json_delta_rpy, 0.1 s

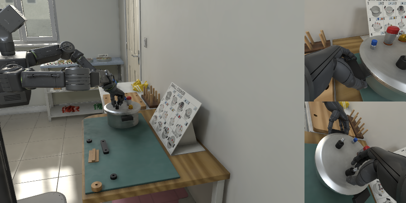R 553 -106 146, 0 1 -100, 86 51 0, 30, tips 13 18 105, 20 60 106, 5 60 106, -8 33 55, -18 32 50. L 615 58 92, -10 -64 -77, -99 16 0, 61, tips 13 -3 104, 18 -76 105, 3 -76 105, -11 -76 102, -23 -77 91. Base. Camera 184 -1386 624, 40 86 -33, 91 -42 0

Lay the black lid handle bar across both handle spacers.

{"right": {"position": {"x": -4.7, "y": -7.3, "z": 13.9}, "rotation": {"roll": 0.0, "pitch": 0.0, "yaw": -2.1}, "grip": 0.46, "thumb": {"thumb_x": 0.0, "thumb_y": -1.5, "thumb_z": 0.0}, "index": {"index_x": 0.4, "index_y": 1.2, "index_z": 0.0}, "middle": {"middle_x": 0.0, "middle_y": 1.0, "middle_z": 0.0}}, "left": {"grip": 0.56}}
